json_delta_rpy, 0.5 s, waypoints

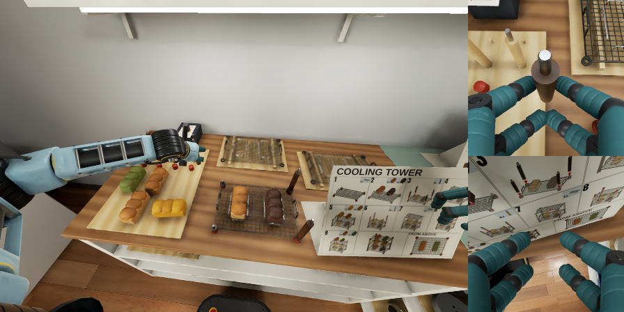R 351 -481 1082, 17 -4 -99, -21 -98 0, 27, tips 19 -22 131, 19 21 131, -19 21 131, -19 -21 131. L 562 209 1008, 65 1 -76, 1 -100 0, 14, tips 19 15 131, 19 -16 131, -19 -5 128, -19 6 128. Base. Head 6 44. Camera 134 8 1432, 72 8 -69, 10 -99 0

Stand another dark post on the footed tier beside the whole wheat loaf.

{"right": {"position": {"x": 0.3, "y": -0.4, "z": -0.3}, "thumb": {"thumb_x": 0.0, "thumb_y": 0.0, "thumb_z": 0.3}, "index": {"index_x": 0.0, "index_y": 0.3, "index_z": 0.1}, "middle": {"middle_x": 0.0, "middle_y": 0.3, "middle_z": 0.1}, "ring": {"ring_x": 0.0, "ring_y": -0.3, "ring_z": 0.1}}, "left": {"position": {"x": -36.6, "y": -85.1, "z": -36.2}, "rotation": {"roll": -0.2, "pitch": 0.4, "yaw": -0.1}, "grip": 0.00, "thumb": {"thumb_x": 0.0, "thumb_y": -10.0, "thumb_z": -4.0}, "index": {"index_x": 0.0, "index_y": 18.1, "index_z": -7.2}, "middle": {"middle_x": 0.0, "middle_y": 7.1, "middle_z": -4.0}, "ring": {"ring_x": 0.0, "ring_y": -8.1, "ring_z": -4.1}}, "base": {"forward": -0.2, "left": 0.0, "turn_left": 0.0}, "head": {"pan": -0.1, "tilt": 0.0}}
